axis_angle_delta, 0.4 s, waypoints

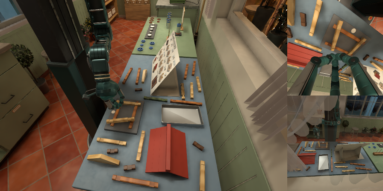R 178 -196 165, 21 11 -97, 1 99 12, 0, tips 0 -8 153, 7 4 153, -7 4 154. Base. Camera 385 -600 666, -14 69 -71, 99 17 -3

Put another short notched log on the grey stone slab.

position: -0.1 -0.1 -1.1; rotation: 0.21 -0.05 -0.98 15.2; gripper: 2.3; thumb: 0.0 -1.7 -0.1; index: 1.3 0.8 -0.1; middle: -1.4 0.8 -0.1
base: 0.0 0.0 0.0
